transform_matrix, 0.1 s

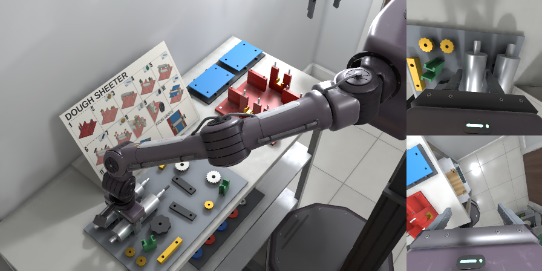R 446 -375 217, 0 0 -100, -33 -94 1, 110. L 454 618 32, 0 0 -100, 100 0 0, 56. Base. Camera -117 969 1206, 41 -48 -77, -77 -64 0
right matrix: 0.944 -0.329 -0.005 0.446 -0.329 -0.944 -0.004 -0.375 -0.003 0.006 -1.000 0.217; gripper: 0.110
left matrix: 0.000 1.000 0.002 0.454 1.000 0.000 0.003 0.618 0.003 0.002 -1.000 0.032; gripper: 0.056
base: 0.000 0.000 0.000

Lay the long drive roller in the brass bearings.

right matrix: 0.944 -0.329 -0.005 0.446 -0.329 -0.944 -0.004 -0.375 -0.003 0.005 -1.000 0.217
left matrix: 0.000 1.000 -0.001 0.454 1.000 0.000 0.000 0.619 0.000 -0.001 -1.000 0.033; gripper: 0.016
